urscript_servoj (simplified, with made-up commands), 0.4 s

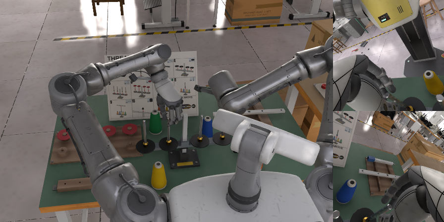R joints 116 53 -100 133 81 -89 139, 553 -113 222, -1 0 -100, 79 -61 -1, 19, tips 16 33 134, 26 68 135, 6 68 135, -11 44 71. L joints 99 51 -80 93 143 -86 -85, 557 100 223, 0 1 -100, 83 56 1, 17, tips 16 -34 134, 26 -67 135, 6 -68 135, -11 -43 71. Torso joints 560. Base. Camera -358 210 1028, 76 -9 -64, -12 -99 -1
right: servoj([2.0184, 0.9176, -1.7510, 2.3215, 1.4138, -1.5598, 2.4197])
right: rq_move(209)
right: set_thumb([0.016, 0.033, 0.134])
right: set_index([0.026, 0.068, 0.135])
right: set_middle([0.006, 0.068, 0.135])
right: set_ring([-0.011, 0.044, 0.071])
left: servoj([1.7250, 0.8970, -1.3895, 1.6260, 2.4963, -1.5086, -1.4831])
left: rq_move(212)
left: set_thumb([0.016, -0.034, 0.134])
left: set_index([0.026, -0.067, 0.135])
left: set_middle([0.006, -0.068, 0.135])
left: set_ring([-0.011, -0.043, 0.071])
set_torso([0.560])
set_base([0.000, 0.000, 0.0000])

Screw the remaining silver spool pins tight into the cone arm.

right: servoj([1.8947, 1.1873, -1.7517, 2.4232, 1.0701, -1.0779, 1.5930])
right: rq_move(213)
right: set_thumb([0.016, 0.034, 0.134])
right: set_index([0.025, 0.068, 0.135])
right: set_ring([-0.011, 0.043, 0.071])
left: servoj([1.8662, 1.1390, -1.6243, 1.9800, 2.3453, -0.8370, -0.6994])
left: set_thumb([0.015, -0.034, 0.134])
left: set_middle([0.006, -0.068, 0.136])
set_base([0.000, 0.000, 0.0002])
